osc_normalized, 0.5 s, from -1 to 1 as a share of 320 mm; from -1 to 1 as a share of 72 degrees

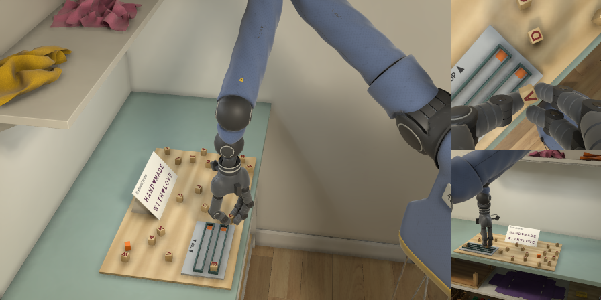R 493 -477 880, -5 -4 -100, -99 -9 5, 6, tips 0 -14 176, 15 19 178, -15 11 176. Base. Camera 1017 576 1920, -36 -74 -57, -90 43 1

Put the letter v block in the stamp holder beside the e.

[0.105, 0.116, -0.001, -0.012, 0.002, 0.770, 1.00, 0.000, 0.000, 0.000, 0.000, 0.000, 0.000, 0.000, 0.000, 0.000, 0.000, 0.000, 0.000]
